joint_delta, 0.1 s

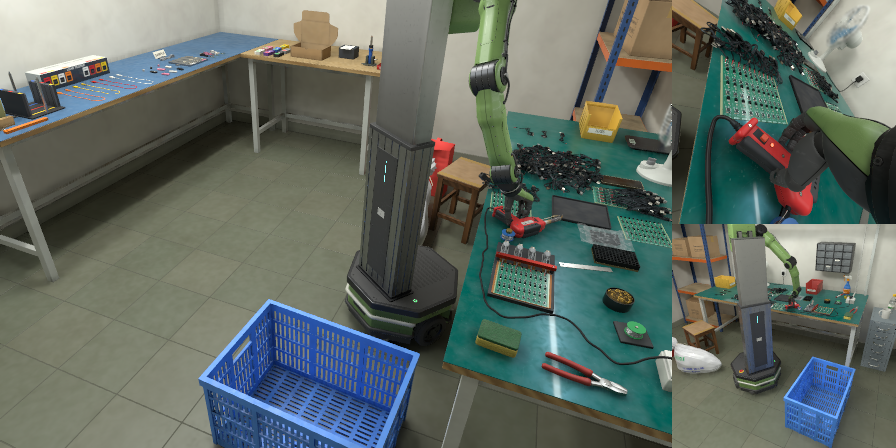R joints -44 32 55 25 26, 42 -459 789, 1 -13 -99, 100 3 0, 41, tips 16 22 124, 24 79 125, 6 77 124, -10 41 58. Torso joints 931. Base. Camera -1167 -1278 1594, 44 72 -54, 86 -50 4

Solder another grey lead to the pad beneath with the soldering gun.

R452534561491550485t507555469i497467490m499470488r500501499 B500500500
